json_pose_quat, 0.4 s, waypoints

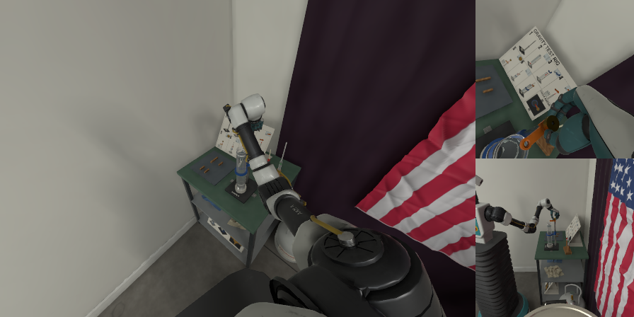R 566 -451 365, 1 1 -100, 71 -70 0, 19, tips 15 30 124, 24 64 125, 5 64 124, -10 41 57, -22 41 52. Base. Head -33 42. Camera 62 -50 799, 62 -41 -67, -55 -84 0
{"arm": {"position": [0.566, -0.451, 0.365], "rotation": [0.003, -0.922, -0.387, -0.004], "gripper": 0.019, "thumb": [0.015, 0.030, 0.124], "index": [0.024, 0.064, 0.125], "middle": [0.005, 0.064, 0.124], "ring": [-0.010, 0.041, 0.057], "little": [-0.022, 0.041, 0.052]}, "base": [0.000, 0.000, 0.000], "head": [-0.582, 0.733]}

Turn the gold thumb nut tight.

{"arm": {"rotation": [0.002, -1.000, 0.009, 0.000], "gripper": 0.004, "thumb": [0.017, 0.050, 0.117], "index": [0.023, 0.053, 0.122], "middle": [0.005, 0.054, 0.121], "ring": [-0.010, 0.043, 0.055], "little": [-0.022, 0.042, 0.051]}}
